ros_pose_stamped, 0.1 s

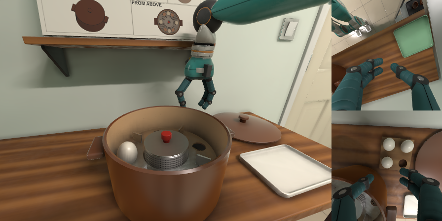R 573 -211 131, 13 2 -99, 10 -99 0, 56, tips 0 -37 146, 12 36 147, -12 36 147. L 389 323 208, 0 -1 -100, 47 88 -1, 16, tips 0 17 146, 12 -16 147, -12 -16 146. Base. Head -14 22. Camera 198 -22 275, 90 -23 -37, -24 -97 0
right_pose: {position: {x: 0.5735, y: -0.2112, z: 0.1314}, orientation: {x: -0.997, y: -0.050, z: -0.064, w: 0.005}}
right_gripper: {position: 0.0565}
right_thumb: {thumb_x: 0.0000, thumb_y: -0.0375, thumb_z: 0.1456}
right_index: {index_x: 0.0115, index_y: 0.0360, index_z: 0.1465}
right_middle: {middle_x: -0.0115, middle_y: 0.0363, middle_z: 0.1468}
left_pose: {position: {x: 0.3893, y: 0.3225, z: 0.2077}, orientation: {x: 0.241, y: 0.971, z: -0.004, w: 0.002}}
left_gripper: {position: 0.0157}
left_thumb: {thumb_x: 0.0000, thumb_y: 0.0170, thumb_z: 0.1456}
left_index: {index_x: 0.0115, index_y: -0.0158, index_z: 0.1466}
left_middle: {middle_x: -0.0115, middle_y: -0.0158, middle_z: 0.1464}
base: {forward: 0.0000, left: 0.0000, turn_left: 0.000}
head: {pan: -0.246, tilt: 0.383}

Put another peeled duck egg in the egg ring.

right_pose: {position: {x: 0.5846, y: -0.2119, z: 0.1027}, orientation: {x: -0.996, y: -0.051, z: -0.069, w: 0.004}}
right_gripper: {position: 0.0571}
right_thumb: {thumb_x: 0.0000, thumb_y: -0.0381, thumb_z: 0.1456}
right_index: {index_x: 0.0115, index_y: 0.0364, index_z: 0.1472}
right_middle: {middle_x: -0.0115, middle_y: 0.0366, middle_z: 0.1468}
left_pose: {position: {x: 0.3893, y: 0.3224, z: 0.2078}, orientation: {x: 0.241, y: 0.971, z: -0.004, w: 0.002}}
left_thumb: {thumb_x: 0.0000, thumb_y: 0.0166, thumb_z: 0.1458}
left_index: {index_x: 0.0115, index_y: -0.0159, index_z: 0.1466}
left_middle: {middle_x: -0.0115, middle_y: -0.0154, middle_z: 0.1464}
base: {forward: -0.0001, left: -0.0001, turn_left: 0.000}
head: {pan: -0.244, tilt: 0.383}
